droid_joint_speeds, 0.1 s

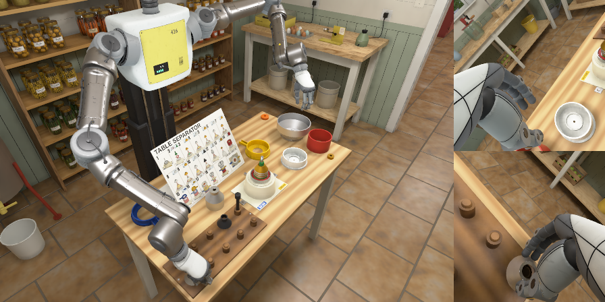R joints 46 49 -66 62 80 -41 0, 693 -404 49, -26 0 -97, 91 33 -24, 39, tips 14 21 134, 26 74 135, 7 80 135, -11 44 64. L joints 49 95 -79 125 50 -26 43, 542 407 282, 0 0 -100, -91 41 0, 42, tips 14 -21 134, 26 -80 135, 7 -80 135, -11 -44 71. Torso joints 869. Base. Camera 1123 -688 971, -54 56 -63, 72 69 -1

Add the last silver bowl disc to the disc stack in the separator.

[0.00, 0.22, -0.03, 0.75, -0.40, -0.11, 0.75, 0.77, 0.000, 0.000, 0.000, 0.000, 0.000, 0.000, 0.000, 0.000, 0.000, 0.000, 0.000, 0.000, 0.00, 0.00, 0.00, 0.00, 0.01, 0.00, -0.01, 0.59, 0.000, 0.000, 0.000, 0.000, 0.000, 0.000, 0.000, 0.000, 0.000, 0.000, 0.000, 0.000, 0.000, 0.000, 0.000, 0.00]
